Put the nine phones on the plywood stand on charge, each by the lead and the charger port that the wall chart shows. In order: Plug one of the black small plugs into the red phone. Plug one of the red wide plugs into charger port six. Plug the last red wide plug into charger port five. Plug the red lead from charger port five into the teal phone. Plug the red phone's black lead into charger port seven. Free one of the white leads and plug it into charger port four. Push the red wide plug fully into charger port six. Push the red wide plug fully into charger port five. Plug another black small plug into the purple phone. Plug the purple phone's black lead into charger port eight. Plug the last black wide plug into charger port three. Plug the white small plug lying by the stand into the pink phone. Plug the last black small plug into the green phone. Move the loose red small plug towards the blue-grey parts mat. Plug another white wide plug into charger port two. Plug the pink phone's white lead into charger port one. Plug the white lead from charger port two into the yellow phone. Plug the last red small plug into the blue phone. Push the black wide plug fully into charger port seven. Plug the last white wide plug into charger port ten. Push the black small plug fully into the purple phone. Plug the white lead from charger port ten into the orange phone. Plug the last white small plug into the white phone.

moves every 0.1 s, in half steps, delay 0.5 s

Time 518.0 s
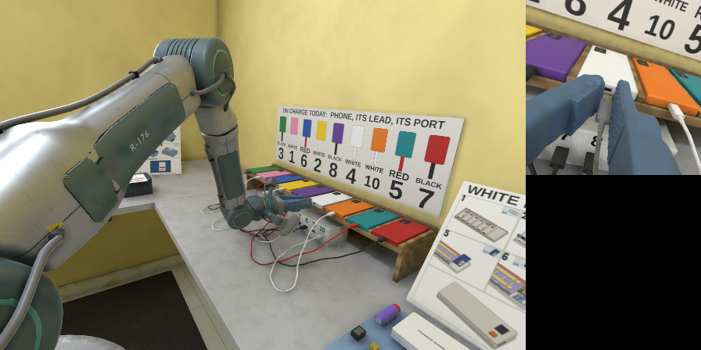C516 R533580442586509549550499413010e465492366

R470504445498540504500
R472508443498538506500
R472512443498538506500
R475512441498540506500
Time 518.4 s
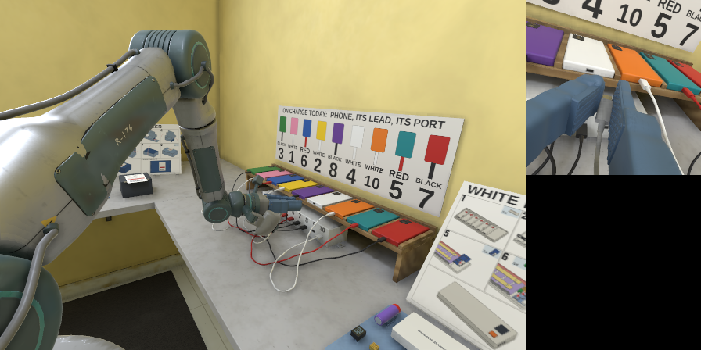C516 R525579433595512529530497405010e456489367

R475512441498540506500
R475512441498540506500
R472512443498538506500
R472512443500538506500
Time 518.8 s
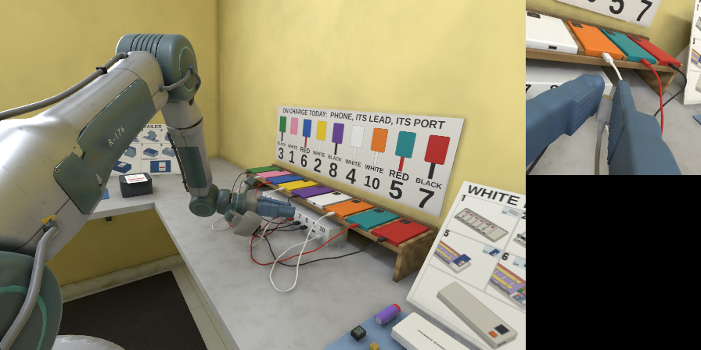C516 R519581422599516503504496400010e449490369

R473512441500540506500
R473512441500540504500
R472512443500538506500
R472512443500538506500
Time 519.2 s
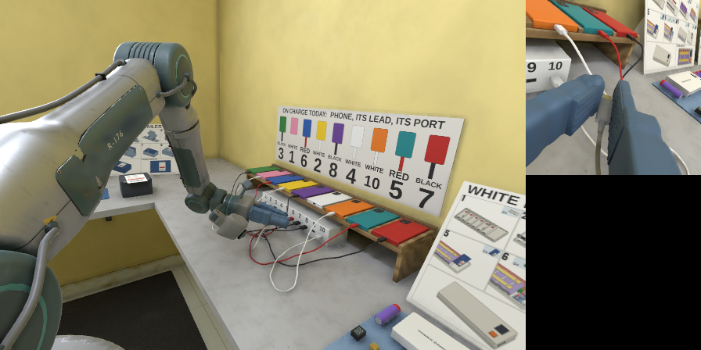C516 R514584410595520476477494403010e447493371

R472512443502540506500
R472514445502540504500
R470512445502538506500
R472514445502538506500
